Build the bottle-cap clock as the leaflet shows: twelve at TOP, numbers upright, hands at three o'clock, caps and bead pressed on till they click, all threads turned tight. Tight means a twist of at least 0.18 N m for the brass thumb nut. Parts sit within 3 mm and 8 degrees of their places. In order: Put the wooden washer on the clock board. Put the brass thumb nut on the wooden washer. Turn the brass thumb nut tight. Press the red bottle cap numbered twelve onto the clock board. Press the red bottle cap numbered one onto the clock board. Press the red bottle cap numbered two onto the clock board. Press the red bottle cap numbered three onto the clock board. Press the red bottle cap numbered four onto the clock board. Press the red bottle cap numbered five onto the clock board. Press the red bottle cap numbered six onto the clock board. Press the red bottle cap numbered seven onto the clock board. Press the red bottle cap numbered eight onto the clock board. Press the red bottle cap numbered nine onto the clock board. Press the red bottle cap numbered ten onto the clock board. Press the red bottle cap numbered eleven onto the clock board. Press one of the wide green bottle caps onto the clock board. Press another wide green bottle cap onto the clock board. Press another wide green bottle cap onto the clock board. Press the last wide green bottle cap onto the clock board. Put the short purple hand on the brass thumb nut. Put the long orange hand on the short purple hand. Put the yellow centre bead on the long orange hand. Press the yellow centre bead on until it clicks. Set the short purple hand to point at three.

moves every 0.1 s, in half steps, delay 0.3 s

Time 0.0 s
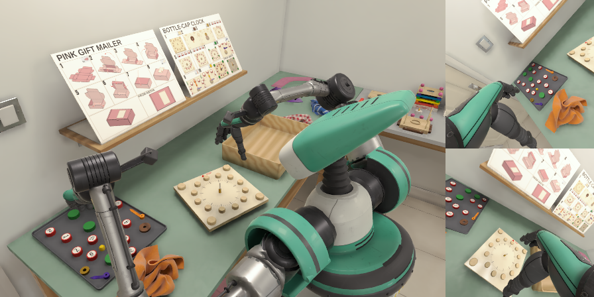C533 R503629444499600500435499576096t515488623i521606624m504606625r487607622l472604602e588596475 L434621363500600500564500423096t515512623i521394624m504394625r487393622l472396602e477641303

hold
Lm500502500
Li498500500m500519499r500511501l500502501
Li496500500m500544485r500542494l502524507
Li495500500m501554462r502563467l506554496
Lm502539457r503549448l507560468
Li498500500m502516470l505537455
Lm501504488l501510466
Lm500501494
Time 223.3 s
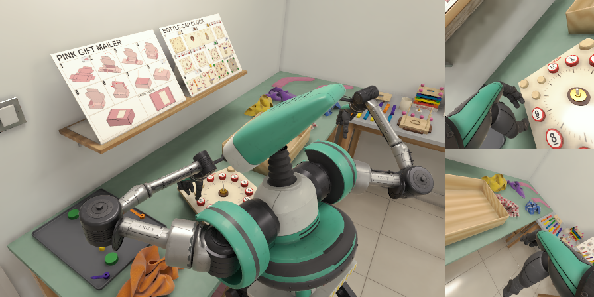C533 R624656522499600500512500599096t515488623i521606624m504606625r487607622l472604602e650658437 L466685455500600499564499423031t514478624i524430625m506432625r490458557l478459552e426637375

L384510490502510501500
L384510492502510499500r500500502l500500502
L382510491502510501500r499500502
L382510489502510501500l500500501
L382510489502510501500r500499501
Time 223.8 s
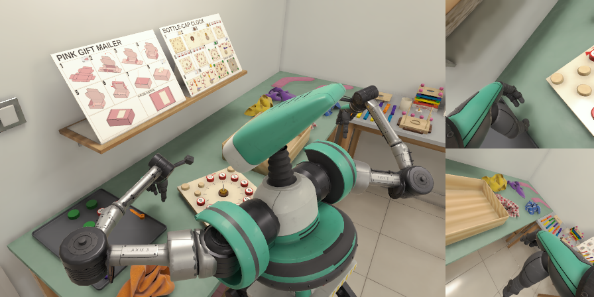C533 R624656522499600500512500599096t515488623i521606624m504606625r487607622l472604602e650658437 L435686451501600499556499417034t515478624i524429625m506429625r491461564l479461558e425640352

L382510491502508501500r500499501
L384512492502508501500e500500500
L391518490501510502500
L403522491501510502500
L427526494499510502500
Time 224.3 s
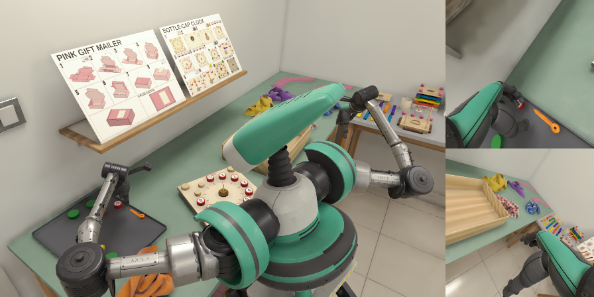C533 R624656522499600500512500599096t515488623i521606624m504606625r487607622l472604602e650658437 L404689448501600499549498413034t515478624i524429625m506429625r490460566l479461559e426643344

L449524496499508502500
L473520499502506501500
L490516499502504501500
L498510499
L500504500500502500500
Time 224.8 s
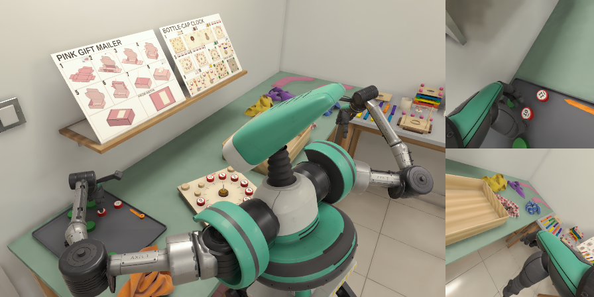C533 R624656522499600500512500599096t515488623i521606624m504606625r487607622l472604602e650658437 L383695446501600499541498409034t515478624i524429625m506429625r490460566l479461559e425645348

hold
hold
hold
L502506499501500502500t500501500i500498500m500498500
L503512497503498503500
L501518496
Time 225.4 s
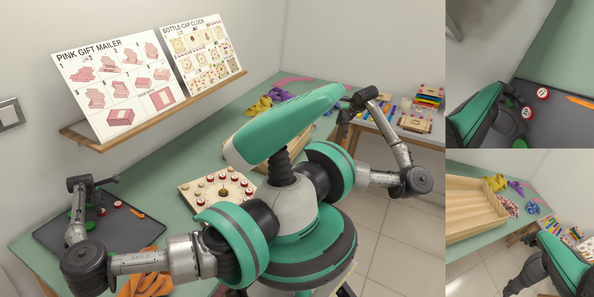C533 R624656522499600500512500599096t515488623i521606624m504606625r487607622l472604602e650658437 L383697446501600499539499408034t515478624i524429625m506429625r490460566l479461559e425646348

L501520498
L500516500
L500510500
hold
hold
